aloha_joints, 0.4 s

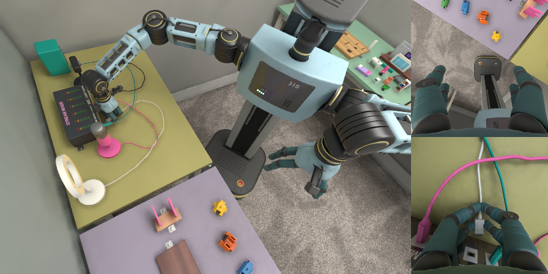R joints 79 82 -97 75 -86 76 87, 407 -566 795, -6 1 -100, 8 100 1, 0, tips 19 -3 131, 19 6 132, -19 13 130, -19 -14 130. L joints 139 34 -110 93 -50 98 -35, 428 133 1138, 0 0 -100, 0 -100 0, 112, tips 19 66 131, 19 -66 131, -19 -66 131, -19 66 131. Torso joints 634. Base. Camera 728 -29 1612, -49 -15 -86, -50 86 13
[2.423, 0.587, -1.915, 1.623, -0.876, 1.709, -0.610, 1.00, 0.019, 0.066, 0.131, 0.019, -0.066, 0.131, -0.019, -0.066, 0.131, -0.019, 0.066, 0.131, 1.384, 1.430, -1.698, 1.309, -1.509, 1.323, 1.526, 0.00, 0.019, -0.003, 0.131, 0.019, 0.006, 0.132, -0.019, 0.013, 0.130, -0.019, -0.014, 0.130, 0.634, 0.000, 0.000, 0.000]

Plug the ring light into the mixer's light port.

[2.424, 0.590, -1.915, 1.626, -0.876, 1.709, -0.610, 1.00, 0.019, 0.066, 0.131, 0.019, -0.066, 0.131, -0.019, -0.066, 0.131, -0.019, 0.066, 0.131, 1.429, 1.488, -1.661, 1.386, -1.537, 1.404, 1.552, 0.00, 0.019, 0.026, 0.110, 0.019, -0.035, 0.096, -0.019, -0.027, 0.102, -0.019, 0.025, 0.102, 0.634, 0.000, 0.000, 0.000]
